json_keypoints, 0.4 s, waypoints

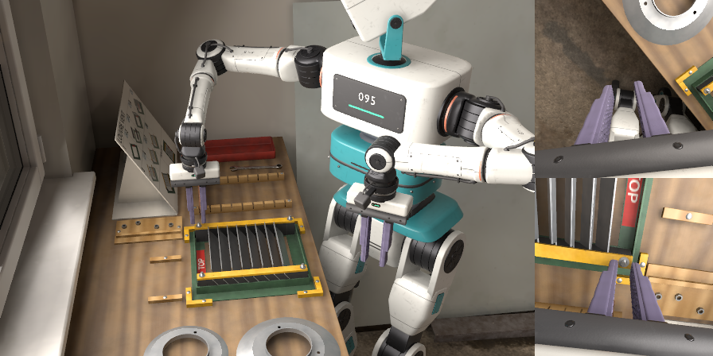R 366 -379 74, 0 0 -100, 77 -64 0, 19. L 341 180 218, -1 0 -100, 30 -95 0, 31. Base. Camera 1353 814 1135, -62 -59 -52, -68 73 -1
{"right": {"points": [365.5, -378.7, 193.7, 351.1, -366.6, 73.6, 380.7, -391.5, 73.8]}, "left": {"points": [342.2, 180.5, 338.0, 349.0, 155.8, 218.1, 334.0, 204.2, 218.0]}, "base": [0.0, 0.0, 0.000]}

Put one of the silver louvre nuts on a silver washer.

{"right": {"points": [433.5, -489.0, 209.5, 414.0, -490.6, 89.5, 448.0, -509.0, 90.5]}, "left": {"points": [342.0, 180.5, 338.1, 348.9, 155.9, 218.1, 333.8, 204.2, 218.0]}}
